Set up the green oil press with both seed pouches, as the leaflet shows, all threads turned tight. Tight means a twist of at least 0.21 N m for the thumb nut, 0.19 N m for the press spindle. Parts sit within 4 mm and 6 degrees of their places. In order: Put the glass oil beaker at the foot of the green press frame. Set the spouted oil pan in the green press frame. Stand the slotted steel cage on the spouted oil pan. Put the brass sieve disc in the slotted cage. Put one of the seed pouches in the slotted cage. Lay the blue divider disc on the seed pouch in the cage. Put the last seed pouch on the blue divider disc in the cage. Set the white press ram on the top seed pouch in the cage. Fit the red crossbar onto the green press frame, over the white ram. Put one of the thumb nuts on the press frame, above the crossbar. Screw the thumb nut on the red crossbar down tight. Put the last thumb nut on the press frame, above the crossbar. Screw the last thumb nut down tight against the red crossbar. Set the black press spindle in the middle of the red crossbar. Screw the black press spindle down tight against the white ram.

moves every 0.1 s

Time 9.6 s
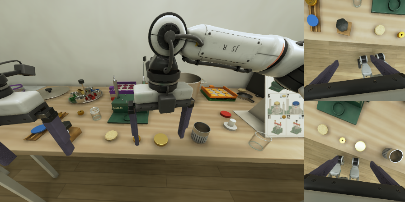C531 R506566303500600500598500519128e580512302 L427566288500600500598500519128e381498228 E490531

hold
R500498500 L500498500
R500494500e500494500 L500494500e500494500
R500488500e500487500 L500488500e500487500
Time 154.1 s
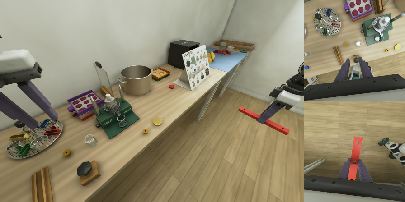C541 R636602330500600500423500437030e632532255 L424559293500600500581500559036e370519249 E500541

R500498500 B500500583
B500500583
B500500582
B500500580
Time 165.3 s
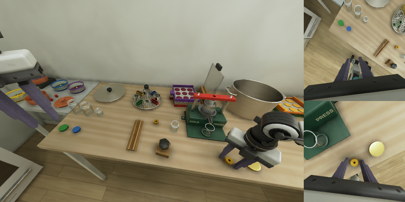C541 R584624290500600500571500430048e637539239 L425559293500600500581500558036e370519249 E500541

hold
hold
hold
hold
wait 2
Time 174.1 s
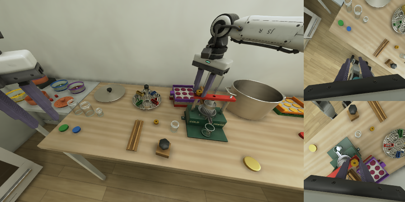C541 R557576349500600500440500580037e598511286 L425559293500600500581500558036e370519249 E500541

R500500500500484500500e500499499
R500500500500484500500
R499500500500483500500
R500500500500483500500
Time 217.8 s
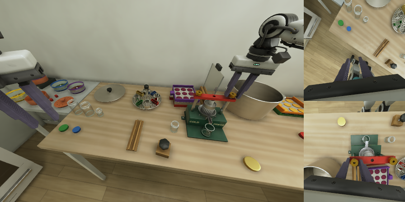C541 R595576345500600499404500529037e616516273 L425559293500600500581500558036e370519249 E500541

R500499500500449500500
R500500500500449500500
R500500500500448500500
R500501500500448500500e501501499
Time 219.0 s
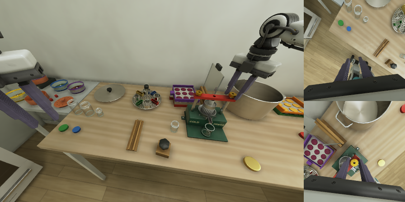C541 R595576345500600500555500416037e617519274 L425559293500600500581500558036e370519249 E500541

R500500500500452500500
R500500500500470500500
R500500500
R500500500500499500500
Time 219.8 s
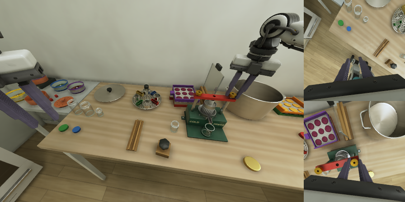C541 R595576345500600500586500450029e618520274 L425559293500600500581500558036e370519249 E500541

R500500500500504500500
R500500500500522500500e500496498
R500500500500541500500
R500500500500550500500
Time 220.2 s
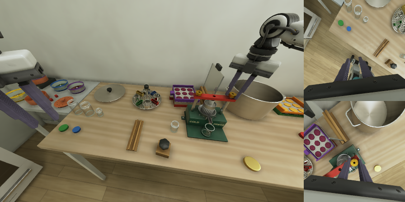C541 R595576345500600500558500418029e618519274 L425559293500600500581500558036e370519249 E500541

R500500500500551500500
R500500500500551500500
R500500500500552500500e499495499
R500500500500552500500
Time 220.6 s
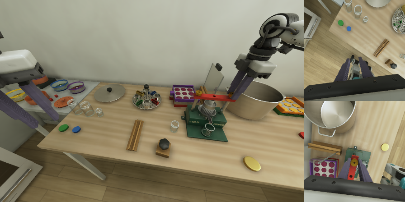C541 R595576345500600500483500401029e617518274 L425559293500600500581500558036e370519249 E500541

R500500500500551500500
R500500500500551500500
R500500500500552500500
R500500500500552500500e499495499
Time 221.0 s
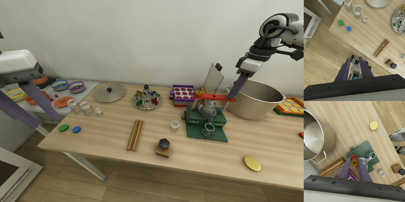C541 R595576345500600500418500442029e617518274 L425559293500600500581500558036e370519249 E500541

R500500500500551500500
R500500501500551500500
R500500501500552500500
R500500500500552500500
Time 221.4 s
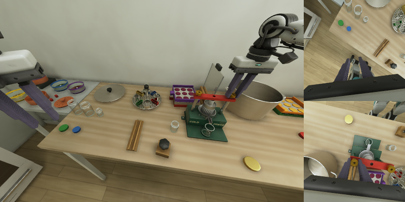C541 R595576345500600500401500517029e617516274 L425559293500600500581500558036e370519249 E500541

R500500500500552500500e499495498
R500500500500551500500
R500500501500551500500
R500500501500552500500
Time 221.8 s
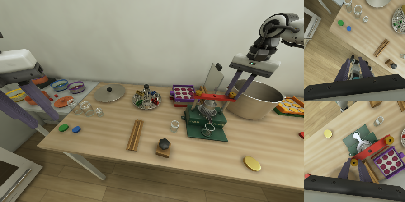C541 R595576345500600499434500575029e616514273 L425559293500600500581500558036e370519249 E500541

R500500500500552500500
R500500500500551500500e499494498
R500500500500551500500
R500500500500552500500
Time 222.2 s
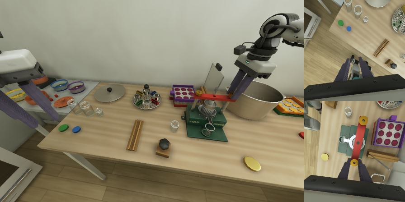C541 R595576345500600500517500599029e616513273 L425559293500600500581500558036e370519249 E500541

R500500500500552500500
R500500500500551500500
R500500500500548500510
R500500500500530500508
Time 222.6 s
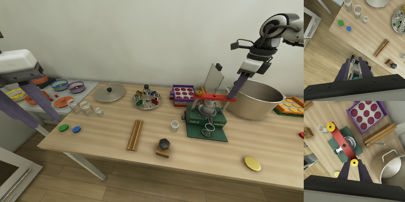C541 R595576345500600500578500563029e616511272 L425559293500600500581500558036e370519249 E500541

R500500500500511500500
hold
hold
R500500500500500500500
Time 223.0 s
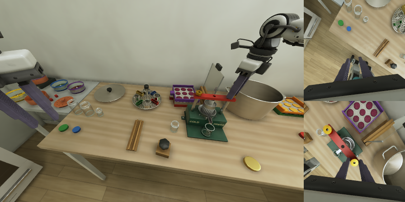C541 R595576345500600500581500559037e616511272 L425559293500600500581500558036e370519249 E500541

hold
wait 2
R500500500500478500500e499498500
R500500500500456500500
R500500500500449500500
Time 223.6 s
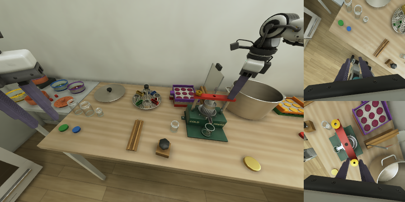C541 R594576345500600500557500582037e615511272 L425559293500600500581500558036e370519249 E500541

R501501500500449500500
R501500500500449500500
R500500500500449499500
R499500500500448500500
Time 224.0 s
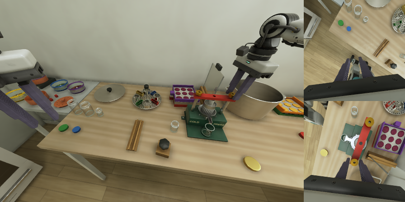C541 R595576345500600500483500599037e616514273 L425559293500600500581500558036e370519249 E500541

R500500500500448500500e501501499
R501500500500449500500
R500499500500449500500
R500500500500449500500
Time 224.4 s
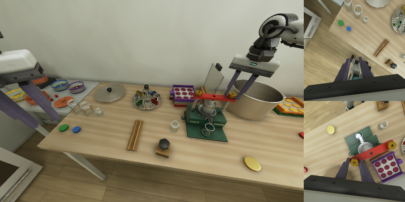C541 R595576345500600499418500558037e616515273 L425559293500600500581500558036e370519249 E500541

R500501500500448500500
R500501500500448500500
R500500500500449500500e501500498
R500500500500449500500
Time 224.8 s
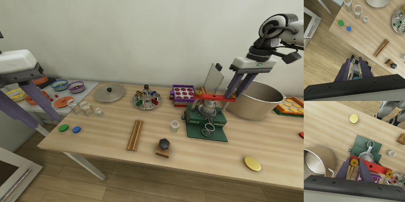C541 R595576345500600500400500492037e617516273 L425559293500600500581500558036e370519249 E500541

R500499500500448500500
R500500500500448500500
R500500500500449500500
R500500500500449500500
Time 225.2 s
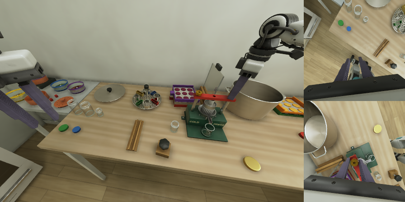C541 R595576345500600500443500418037e617518273 L425559293500600500581500558036e370519249 E500541

R500500500500449500500e500500500
R500501500499449500500
R500500500500448500500
R500500500500448500500
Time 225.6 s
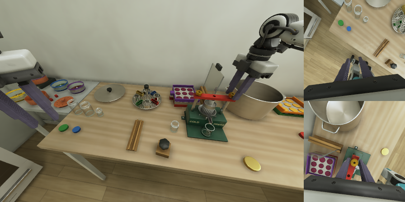C541 R595576345500600500518500402037e618519274 L425559293500600500581500558036e370519249 E500541

R500500500500449500500
R500500500500449500500
R500500500500452500500e500499500
R500500500500470500500
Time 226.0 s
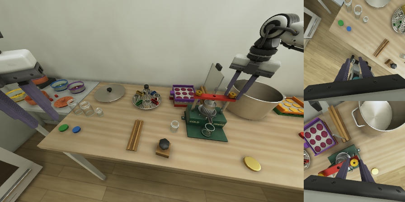C541 R595576345500600500576500434037e618520274 L425559293500600500581500558036e370519249 E500541

hold
hold
R500500500500500500483
hold
hold
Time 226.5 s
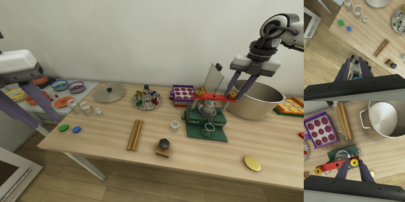C541 R595576345500600500586501449037e618520274 L425559293500600500581500558036e370519249 E500541

hold
hold
hold
R500500500500504500500
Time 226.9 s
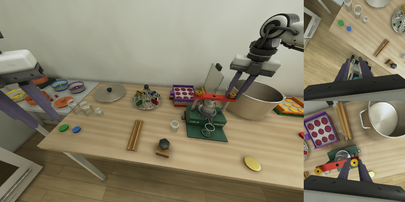C541 R595576345500600500585500448029e618520274 L425559293500600500581500558036e370519249 E500541

R500500500500522500500
R500500500500541500500
R500500500500549500500
R500500500500551500500
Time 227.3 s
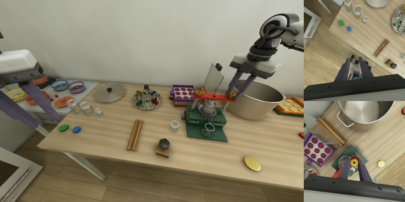C541 R595576345500600500540500409029e618519274 L425559293500600500581500558036e370519249 E500541

R500500500500552500500e499495499
R500500500500552500500
R500500500500551500500
R500500500500551500500
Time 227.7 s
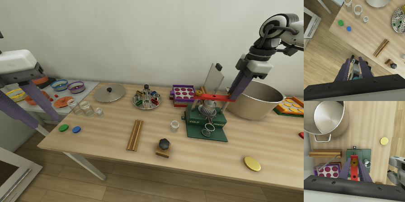C541 R595576345500600500464500407029e617518273 L425559293500600500581500558036e370519249 E500541

R500500500500552500500
R500500500500552500500
R500500500500551500500e499495499
R500500500500551500500
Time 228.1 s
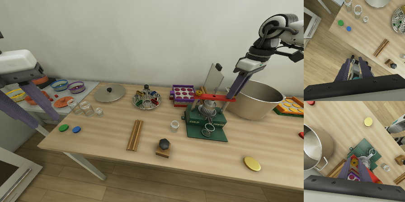C541 R595576345500600500408500460029e617517273 L425559293500600500581500558036e370519249 E500541

R500500500500552500500
R500500500500552500500
R500500500500551500500e498495500
R500500500500551500500
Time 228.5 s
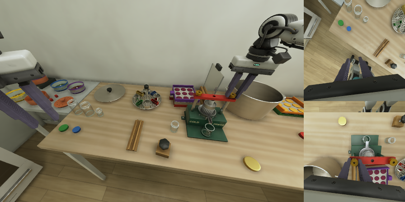C541 R595576345500600500407500536029e616515273 L425559293500600500581500558036e370519249 E500541

R500500500500552500500
R500500500500552500500
R500500500501551500500
R500500500501551500500e500495498
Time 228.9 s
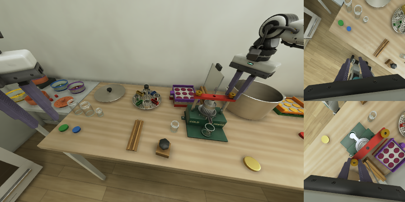C541 R595576345500600500460500592029e616514273 L425559293500600500581500558036e370519249 E500541

R500500500500552500500
R500500500500552500500
R500500500500551500500
R500500500500551500500
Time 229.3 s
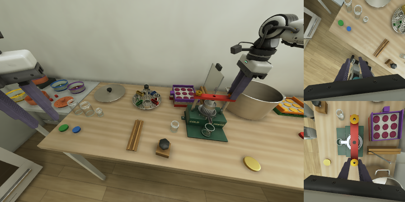C541 R595576345500600500536500593029e616513273 L425559293500600500581500558036e370519249 E500541

R500500500500552500500e498494499
R500500500500548500510
R500500500500530500508
R500500500500512500500
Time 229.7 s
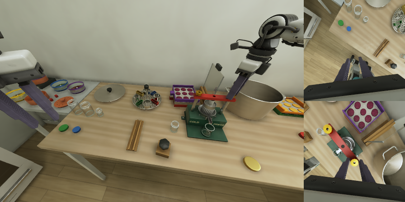C541 R595576345500600500581500559039e615511272 L425559293500600500581500558036e370519249 E500541

hold
hold
hold
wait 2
R500500500500478500500
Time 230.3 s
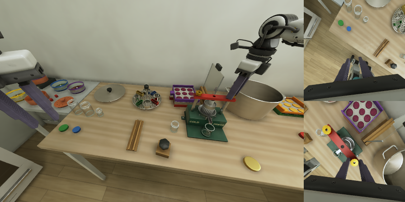C541 R595576345500600500581500558037e615511272 L425559293500600500581500558036e370519249 E500541

R500500500500456500500
R500500500500449500500
R500500500500449500500e501502500
R500500500500448500500
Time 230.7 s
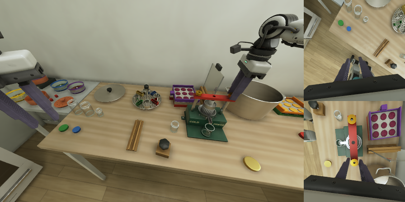C541 R595576345500600500523500597037e616513273 L425559293500600500581500558036e370519249 E500541

R500500500500448500500
R500501500500449500500
R500500500500449500500
R500500500500448500500
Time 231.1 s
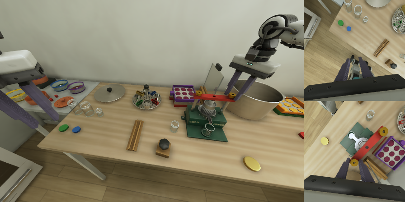C541 R594576345500600500447500585037e616515273 L425559293500600500581500558036e370519249 E500541

R501500500500448500500e500501500
R501500500500449500500
R500500500500449500500
R500500500500448500500
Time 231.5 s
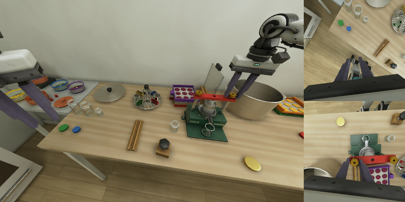C541 R595576345500600500403500523037e617516273 L425559293500600500581500558036e370519249 E500541

R500500500500448500500
R500500500500448500500e501501499
R500501500500451500500
R499500500500463500500
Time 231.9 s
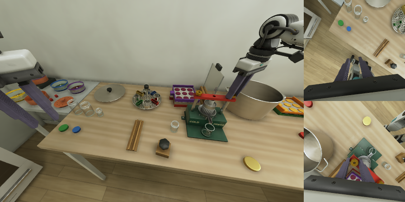C541 R595576345500600500415500448037e617517273 L425559293500600500581500558036e370519249 E500541

R500500500500476500500
R500500500500482500500
R500500500500483500500
R500500500500483500500
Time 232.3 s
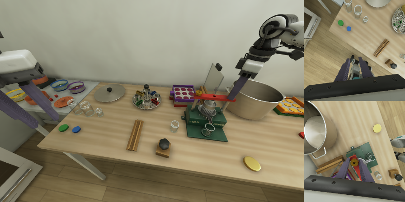C541 R595576345500600500436500423037e617518273 L425559293500600500581500558036e370519249 E500541

R500500500500481500500
R500500500500469500500
R500500500500456500500
R500500500500450500500e499499502
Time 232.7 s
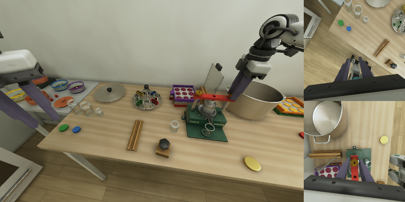C541 R595576345500600500479500402037e618519273 L425559293500600500581500558036e370519249 E500541

R500500500500449500500
R500499500500448500500
R500500500500448500500
R500500500500449500500
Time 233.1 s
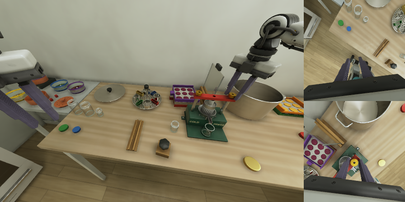C541 R595576345500600500546500411037e618520274 L425559293500600500581500558036e370519249 E500541

R500500500500452499500
R500500500500470499500
R500500500
hold
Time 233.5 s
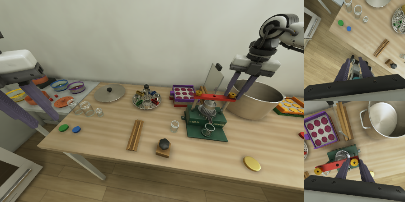C541 R595576345500600500586500449037e618521274 L425559293500600500581500558036e370519249 E500541

R500500500500500500483
hold
hold
hold
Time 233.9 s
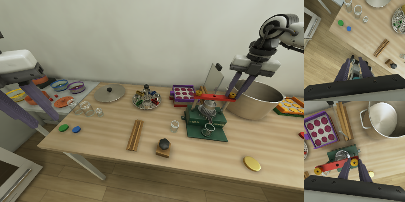C541 R595576345500600500586500449028e618521274 L425559293500600500581500558036e370519249 E500541

R500500500500504500500
R500500500500522500500e499496500
R500500500500541500500
R500500500500550500500
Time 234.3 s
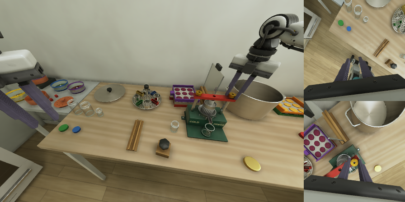C541 R595576345500600500557500418028e618520274 L425559293500600500581500558036e370519249 E500541

R500500500500551500500
R500500500500551501500e500496498
R500500500500552501500
R500500500500552500500
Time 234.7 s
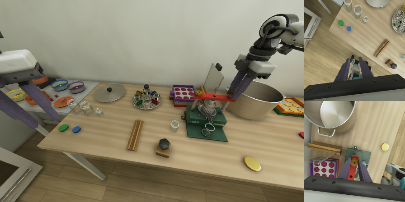C541 R595576345500600500482500402028e617518274 L425559293500600500581500558036e370519249 E500541

R500500500500551500500
R500500500500551500500
R500500500500552500500e499495499
R500500500500552500500
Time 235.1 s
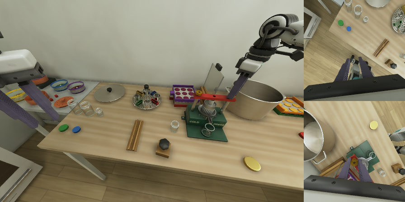C541 R595576345500600500418500443028e617517273 L425559293500600500581500558036e370519249 E500541

R500500500500551500500
R500500500500551500500
R500500500500552500500
R500500500500552500500e499495499
